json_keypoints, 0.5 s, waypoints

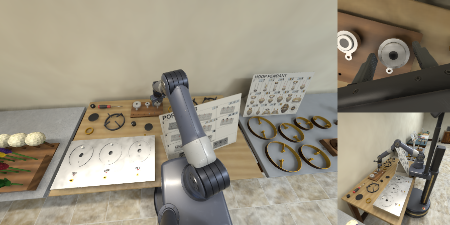R 659 190 43, 18 10 -98, 49 -87 0, 70. Base. Camera 15 148 778, 59 -5 -81, -9 -100 0
{"arm": {"points": [638.4, 178.1, 161.0, 637.2, 229.5, 43.6, 681.6, 151.3, 43.4]}, "base": [0.0, 0.0, 0.000]}

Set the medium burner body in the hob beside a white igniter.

{"arm": {"points": [638.1, 178.4, 161.0, 643.3, 218.4, 43.4, 675.5, 162.4, 43.5]}, "base": [-0.1, 0.0, 0.000]}
